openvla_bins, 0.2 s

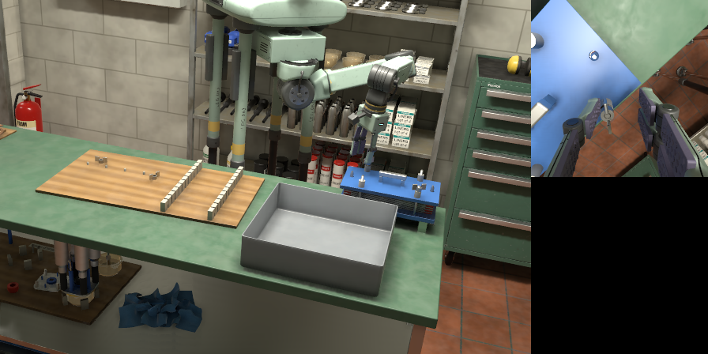R 296 -72 1909, -14 84 52, -49 -51 70, 45. Base. Camera 870, 7 -91 -42

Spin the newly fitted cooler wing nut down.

118 121 141 128 128 128 95 128 128 128
